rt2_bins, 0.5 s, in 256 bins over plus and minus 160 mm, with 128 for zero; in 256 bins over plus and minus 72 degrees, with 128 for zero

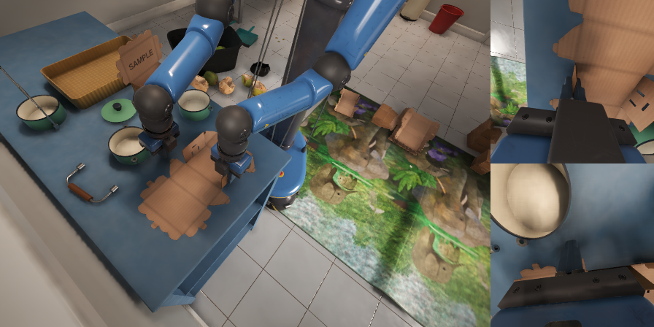R 602 -80 24, 1 -16 -99, -100 -8 0, 0. L 527 120 27, 1 0 -100, 8 -100 0, 5. Base. Camera 768 309 593, -46 -27 -85, -64 76 10

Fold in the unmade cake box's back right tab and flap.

0 128 136 121 128 128 128 255 127 128 130 127 123 128 255 128 128 128
